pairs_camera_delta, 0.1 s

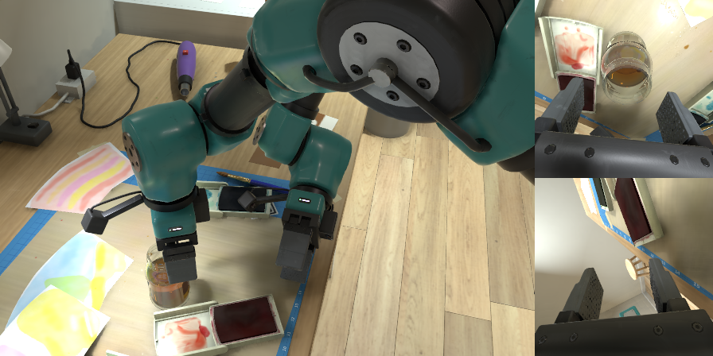R 37 130 798, -26 88 -40, 12 44 89, 56. L -127 100 775, 0 76 65, -24 -63 74, 86. Camera 1434, 1 -76 -65

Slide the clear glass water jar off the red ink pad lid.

R: position x=+0 y=+0 z=+0 | L: position x=-20 y=+24 z=+14 rotation rx=+0.0 ry=+0.0 rz=+0.1 grip=-4
